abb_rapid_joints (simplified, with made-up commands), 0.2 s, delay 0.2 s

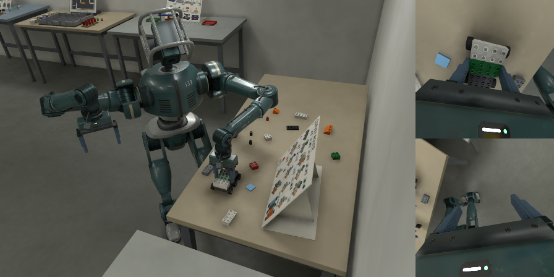R joints 140 69 -110 104 -66 112 -143, 368 -361 306, 0 0 -100, 0 -100 0, 110. L joints 92 26 -101 95 91 -79 23, 463 79 49, 1 -1 -100, -72 -69 0, 63. Torso joints 306. Base. Camera 1444 -289 996, -78 25 -58, 35 93 -7
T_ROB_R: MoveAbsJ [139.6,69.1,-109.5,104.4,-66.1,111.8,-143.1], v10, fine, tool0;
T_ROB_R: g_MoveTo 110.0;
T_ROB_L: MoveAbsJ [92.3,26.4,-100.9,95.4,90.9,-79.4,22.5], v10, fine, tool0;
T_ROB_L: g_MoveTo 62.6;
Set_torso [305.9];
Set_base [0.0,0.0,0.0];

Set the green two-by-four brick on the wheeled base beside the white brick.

T_ROB_R: MoveAbsJ [139.8,68.7,-109.4,103.7,-65.8,112.2,-143.2], v20, fine, tool0;
T_ROB_L: MoveAbsJ [93.7,26.3,-102.4,95.7,92.3,-78.9,22.6], v30, fine, tool0;
T_ROB_L: g_MoveTo 52.6;
Set_torso [302.2];
